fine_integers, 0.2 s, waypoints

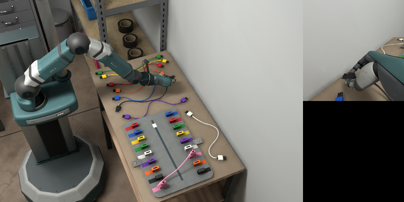R 123 718 83, -47 69 -55, 83 56 0, 11, tips 16 28 124, 16 63 125, 6 45 63. Base. Camera 1297 135 1434, -60 24 -76, 37 93 0
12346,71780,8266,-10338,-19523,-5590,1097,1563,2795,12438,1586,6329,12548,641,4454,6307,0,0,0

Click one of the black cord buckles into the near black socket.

12717,69179,13015,-10508,-19669,-5581,0,1763,4895,11737,1886,4329,11848,640,4483,6306,-12,0,-3
